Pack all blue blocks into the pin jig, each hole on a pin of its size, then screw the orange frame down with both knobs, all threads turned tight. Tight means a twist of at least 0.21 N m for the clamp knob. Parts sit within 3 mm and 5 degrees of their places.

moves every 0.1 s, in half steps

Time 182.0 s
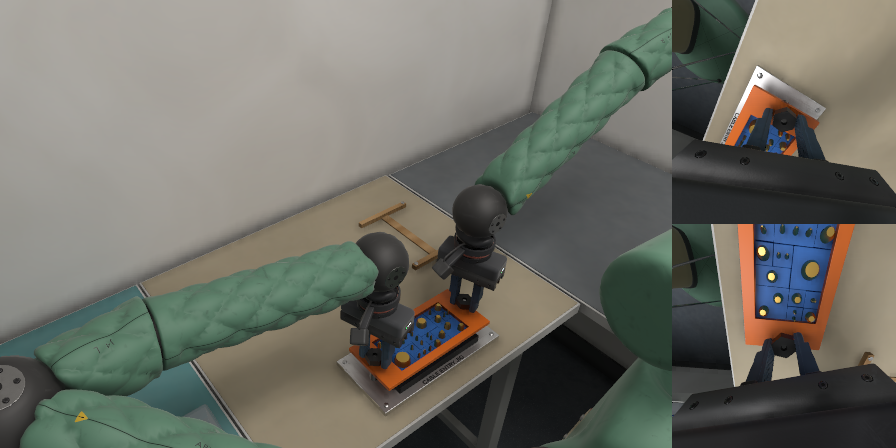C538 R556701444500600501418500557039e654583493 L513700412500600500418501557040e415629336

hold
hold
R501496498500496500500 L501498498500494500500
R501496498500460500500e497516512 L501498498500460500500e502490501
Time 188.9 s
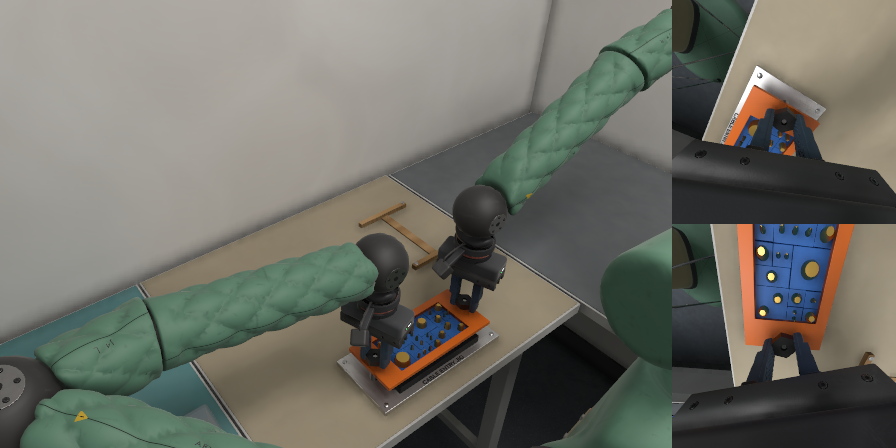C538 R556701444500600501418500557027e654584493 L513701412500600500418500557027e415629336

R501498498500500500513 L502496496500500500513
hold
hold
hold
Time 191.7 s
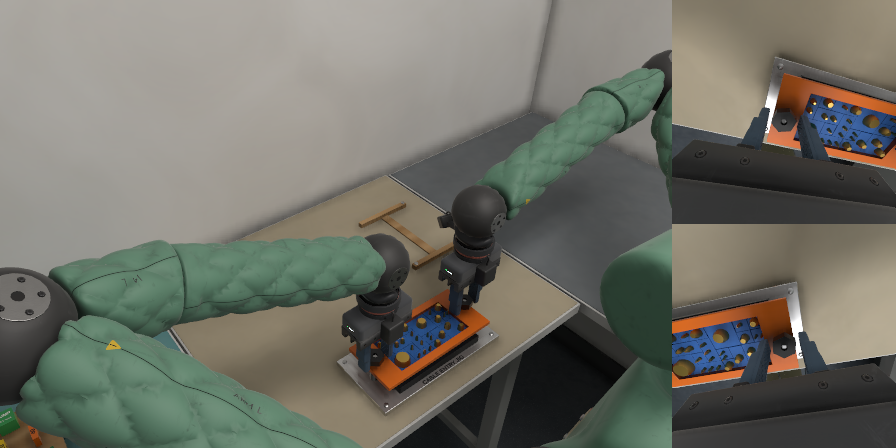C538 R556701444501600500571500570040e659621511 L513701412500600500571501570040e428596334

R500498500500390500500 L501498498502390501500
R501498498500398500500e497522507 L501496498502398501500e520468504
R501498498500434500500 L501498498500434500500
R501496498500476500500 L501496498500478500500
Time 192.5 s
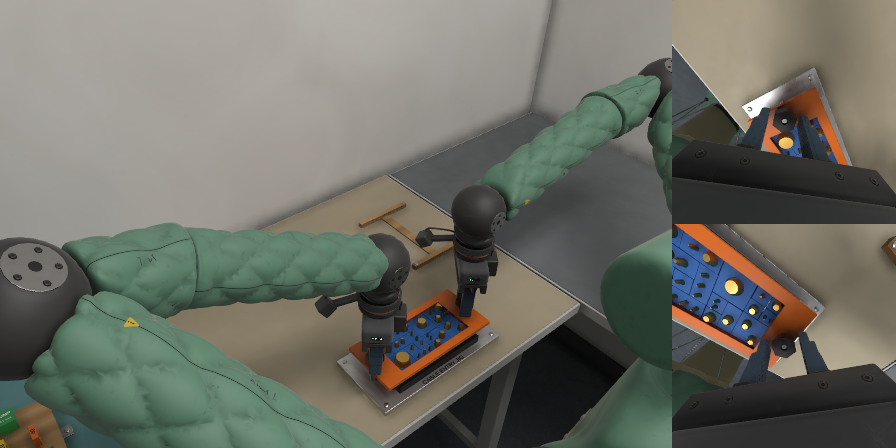C538 R556701444501600500508500600039e659625513 L513701412500600500508500600040e432589334

R501498498
hold
hold
hold
R501498498500504500500 L501498498500504500500
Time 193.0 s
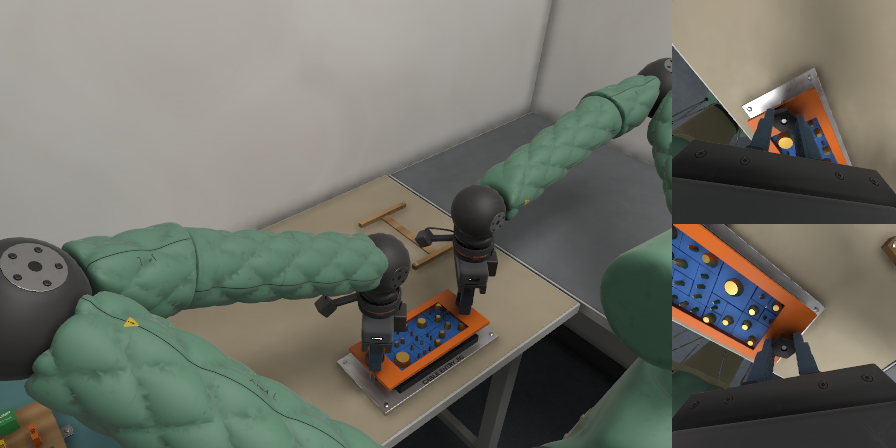C538 R556701444501600500508500600027e659625513 L513700412500600500508500600027e432589334

R501498498500540500500 L501498498500540500500
R501498498500582500500e499488497 L501498498500584500500e479536504
R502498496500604500500 L501498498500604500500
R502498496500610500500e498482495 L501498498500608500500e476542505
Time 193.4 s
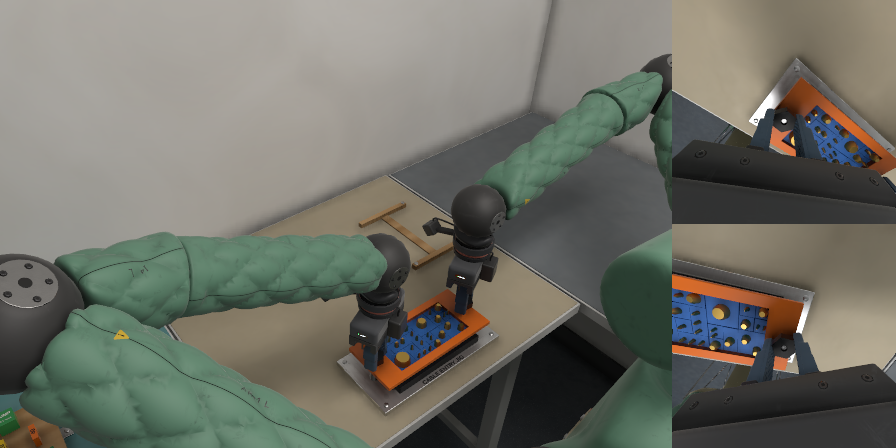C538 R556701444501600499556500583027e659622512 L513701412499600500556500583027e429594334

R502498496500612500500 L501498498500612500500
R502498496500612500500e496480494 L501498498500612500500e478542506
R502498496500612500500 L503498499500612500500
R500498496500610500500e494480493 L503498499500610500500e482538507
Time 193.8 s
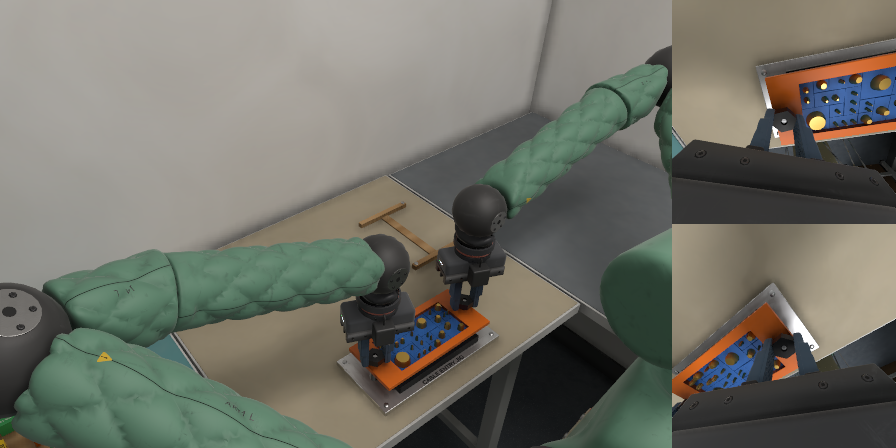C538 R556701444500600499599500512027e660617510 L513701412500600500599500512027e424602334

R500498496500608500500 L503498499500610500500
R500498496500610500500e492478492 L503498499500610500500e486536507
R500498496500610500500 L503498499500610500500
R500498496500612500500e491476492 L503498499500612500500e490532509
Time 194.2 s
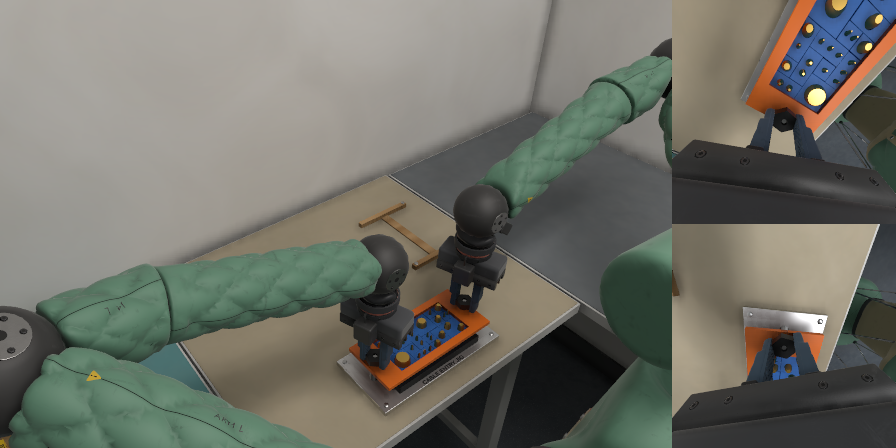C538 R556701444499600499576500435027e660612508 L513701412500600500576500435027e421609334

R499498497500614500500 L504498500500614500500
R499498497500612500500e489474491 L504498500500612500500e489532510
R499498497500612500500 L505498498500612500500
R499498497500612500500e488472488 L505498498500612500500e492530509
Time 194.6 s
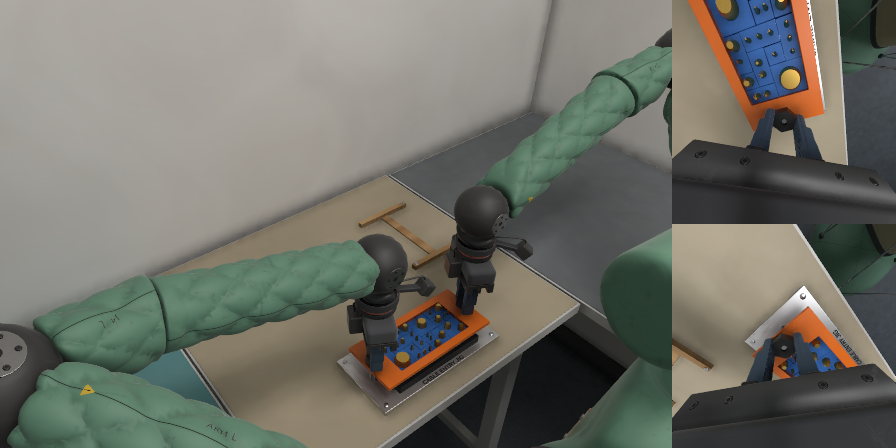C538 R556701444499600500512500401027e659606505 L513701412500600500512500401027e418615334

R499498497500612500500 L505498498500612500500
R499498497500610500500e486472487 L503498497500612500500e492528508
R498498499500610500500 L503498497500612500500
R498498499500610500500e487470485 L503498497500610500500e492526508
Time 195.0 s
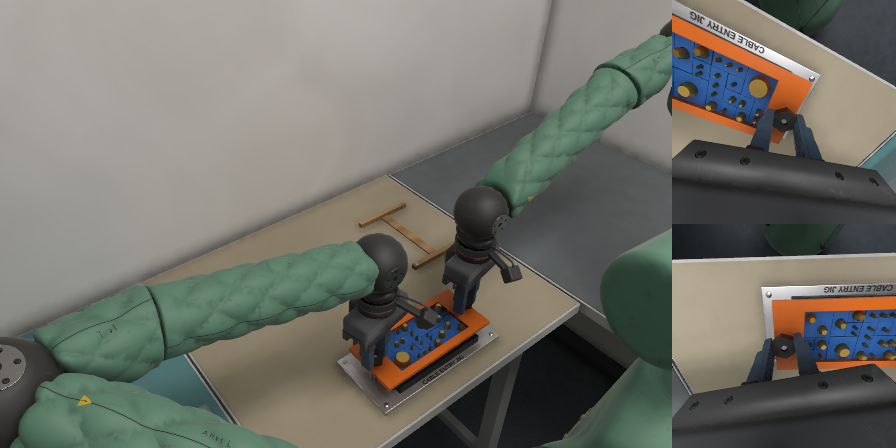C538 R556701444500600501426500433027e657599502 L513701412500600500426500433027e417621335

R498498499500610500500 L503498497500610500500
R498498499500612500500e486466483 L504498495500612500500e493526506
R500498500500610500500 L504498495500610500500
R500498500500610500500e485464480 L502498495500612500500e492526503
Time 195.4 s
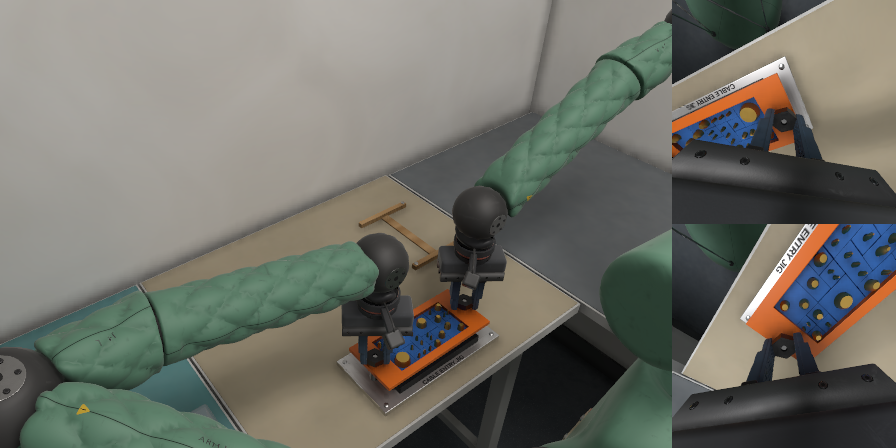C538 R556701444500600501400500500027e655590497 L513701412500600500400500500027e415626336

R500498500500600500500 L502498496500602500500
R500498500500566500500 L502498496500564500500
L502498496500524500500
R500498500500504500500
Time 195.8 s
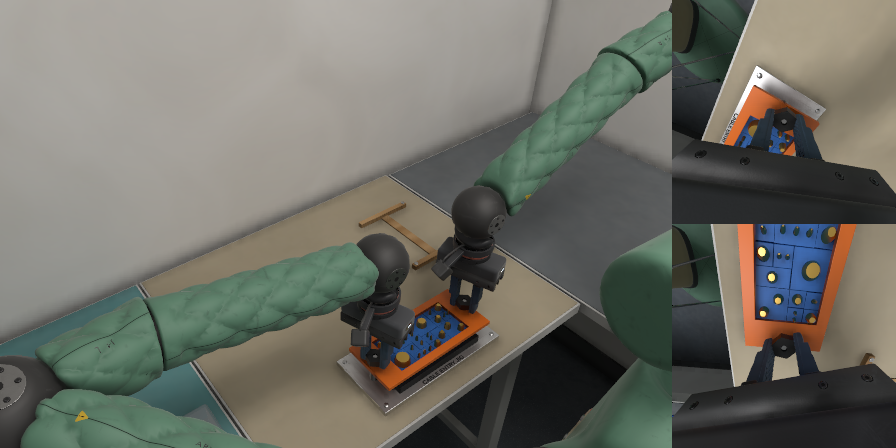C538 R556701444501600501418500557027e654585494 L513701412500600500418500557027e415629337

hold
R501498498500500500513 L502498496500500500513
hold
hold
